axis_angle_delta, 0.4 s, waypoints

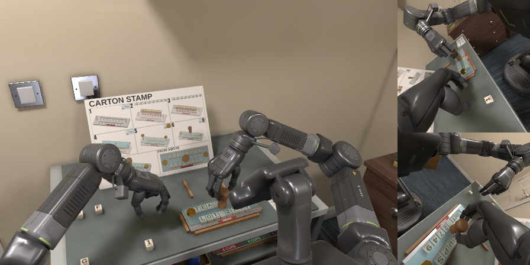R 451 -21 98, -1 1 -100, -26 97 1, 35, tips 15 22 124, 24 72 125, 6 72 125, -10 40 64, -21 39 59. L 438 202 109, 0 0 -100, -8 100 0, 33, tips 15 -23 124, 24 -71 126, 7 -71 126, -10 -41 65, -21 -39 59. Base. Camera -158 330 723, 78 -34 -52, -38 -93 4

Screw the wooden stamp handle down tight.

right position: -0.1 0.1 0.1; rotation: 0.00 0.00 1.00 48.7; gripper: 3.5; thumb: 0.0 0.0 0.0; index: 0.0 0.0 0.0; middle: 0.0 0.0 0.0; ring: 0.0 0.0 0.2; little: 0.0 0.0 0.0
left position: -0.1 0.1 0.1; gripper: 3.3; thumb: 0.0 0.0 0.0; index: 0.0 0.0 0.0; middle: 0.0 0.0 0.0; ring: 0.0 0.0 0.0; little: 0.0 0.0 0.0
base: 0.0 0.0 0.0
